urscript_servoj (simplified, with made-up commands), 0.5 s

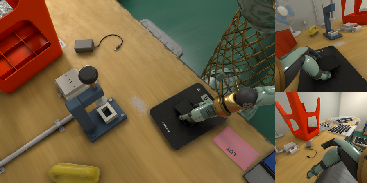R joints 143 18 41 138 40 58 16, 414 -44 202, 45 61 -66, 79 -62 -3, 81, tips 13 -10 103, 18 89 104, 3 90 105. L joints 116 109 40 112 61 24 -119, 362 361 39, 29 -45 -84, -85 -53 0, 32, tips 13 -9 104, 13 -71 106, 5 -37 54. Torso joints 623. Camera 489 680 787, 4 -49 -87, -99 8 -9
right: servoj([2.4891, 0.3125, 0.7155, 2.4150, 0.7032, 1.0162, 0.2791])
right: rq_move(0)
right: set_thumb([0.013, -0.010, 0.103])
right: set_index([0.018, 0.089, 0.104])
right: set_middle([0.003, 0.090, 0.105])
left: servoj([2.0321, 1.9050, 0.7053, 1.9516, 1.0615, 0.4145, -2.0787])
left: rq_move(152)
left: set_thumb([0.013, -0.009, 0.104])
left: set_index([0.013, -0.071, 0.106])
left: set_middle([0.005, -0.037, 0.054])
set_torso([0.623])

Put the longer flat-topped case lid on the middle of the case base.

left: servoj([2.0073, 1.9221, 0.7710, 1.9749, 1.1016, 0.4540, -2.1126])
left: rq_move(134)
left: set_thumb([0.013, -0.004, 0.104])
left: set_index([0.013, -0.075, 0.106])
left: set_middle([0.005, -0.036, 0.062])
